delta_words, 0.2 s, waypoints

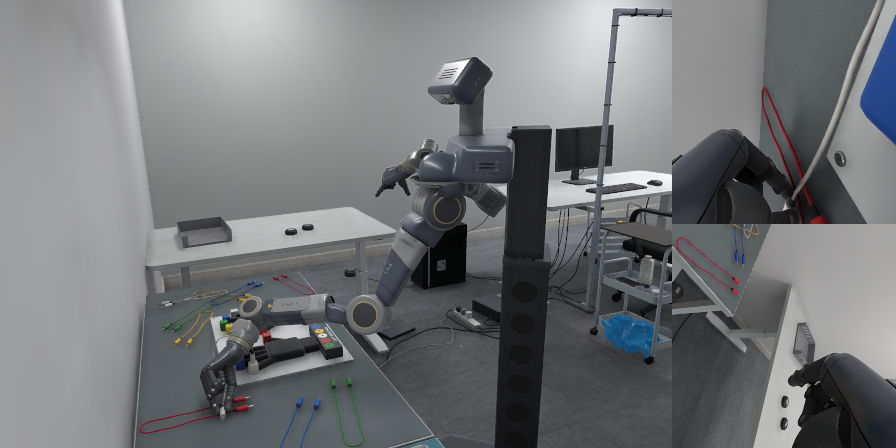R 199 360 1810, 2 76 64, -100 0 4, 72, tips 15 -12 123, 15 106 124, 6 43 74, -10 40 66, -21 39 60. L -288 676 976, 24 68 -69, 95 0 33, 0, tips 12 -36 124, 17 -57 127, 6 -45 63, -10 -41 57, -22 -41 51. Base. Camera 1451, -1 25 97, 100 4 0

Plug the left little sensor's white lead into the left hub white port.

R right 0 close 1t500500500i500500500m500500500r500500500l500499500 L up 5 tipaway 0 open 1t504489497i501514496m500500500r500499499l500500500
